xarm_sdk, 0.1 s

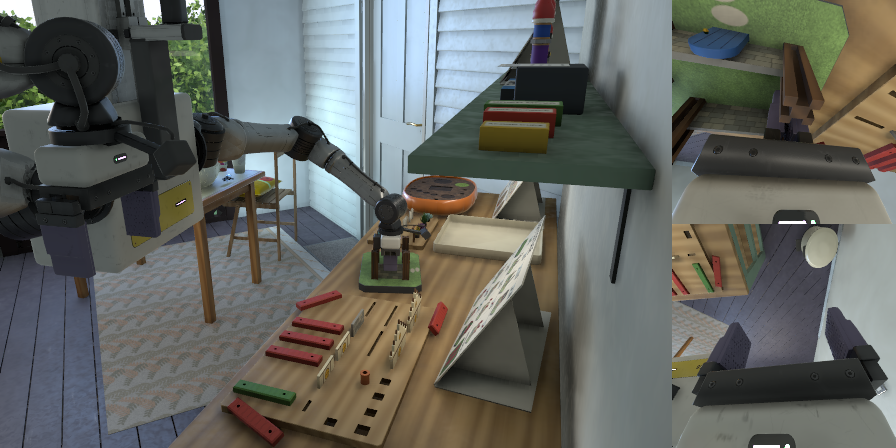R 312 -413 501, 0 0 -100, 0 -100 0, 94. L 430 553 63, 0 0 -100, 16 -99 0, 5. Base. Camera 664 -821 690, -26 91 -34, 96 27 -2
right.set_servo_cartesian([311.9, -413.4, 500.9, 180.0, 0.0, 0.0])
right.set_gripper_position(850)
left.set_servo_cartesian([429.7, 553.0, 63.0, 179.8, -0.1, 9.1])
left.set_gripper_position(44)
base.move(0.0, 0.0, 0.0)

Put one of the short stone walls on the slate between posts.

right.set_servo_cartesian([311.9, -413.4, 501.0, 180.0, 0.0, 0.0])
left.set_servo_cartesian([429.9, 552.9, 63.0, 179.8, 0.0, 9.1])
left.set_gripper_position(180)
base.move(-0.1, 0.0, 0.0)
